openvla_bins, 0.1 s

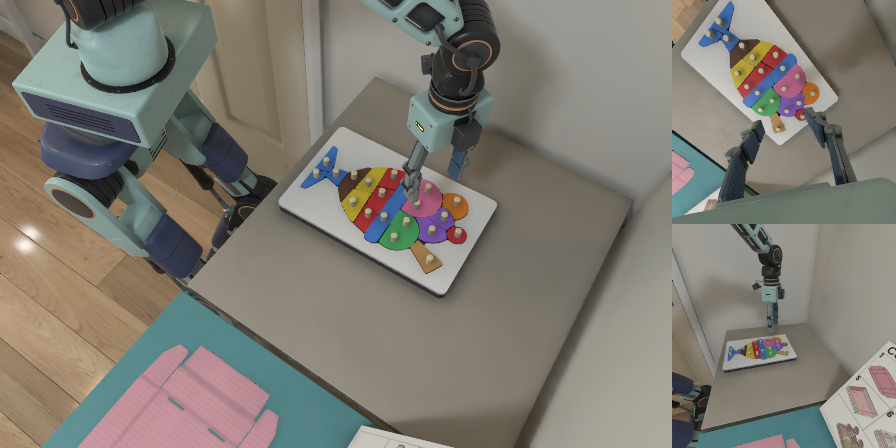R 155 -71 886, 2 52 85, 87 -43 25, 72. Base. Camera 1634, 0 -52 -86

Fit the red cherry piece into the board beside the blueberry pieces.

114 118 121 128 127 128 194 128 128 128
